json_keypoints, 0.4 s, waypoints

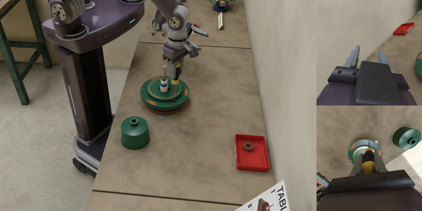R 488 -89 221, -2 0 -100, -10 -99 0, 30. L 450 173 214, 100 -4 -7, -7 -76 -65, 56. Base. Camera 1014 -917 944, -44 60 -67, 81 59 -1
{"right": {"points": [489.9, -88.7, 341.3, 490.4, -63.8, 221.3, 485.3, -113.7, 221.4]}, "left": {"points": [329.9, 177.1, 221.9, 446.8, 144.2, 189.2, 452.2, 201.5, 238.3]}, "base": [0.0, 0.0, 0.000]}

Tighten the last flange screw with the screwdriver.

{"right": {"points": [490.1, -88.6, 336.5, 488.1, -68.6, 216.5, 487.9, -109.2, 216.6]}, "left": {"points": [329.9, 178.0, 220.9, 446.8, 144.7, 188.6, 452.2, 202.1, 237.7]}, "base": [-0.1, 0.2, 0.000]}
